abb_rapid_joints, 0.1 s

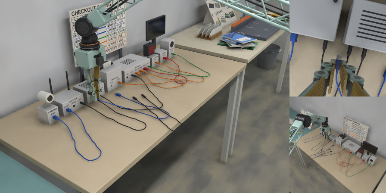R joints -21 65 58 0 58 16, 984 362 868, -1 -1 -100, 9 -100 1, 13. Torso joints 162. Base. Camera -14 1279 1567, 54 -70 -47, -80 -60 -1
MoveAbsJ [-20.9,64.8,58.3,-0.5,57.8,16.0], vmax, fine, tool0;
g_MoveTo 12.5;
Set_torso [161.5];
Set_base [0.0,0.0,0.0];

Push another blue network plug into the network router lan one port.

MoveAbsJ [-23.5,67.3,52.4,-0.2,60.4,20.9], vmax, fine, tool0;
g_MoveTo 0.0;
Set_base [0.0,-0.1,0.0];
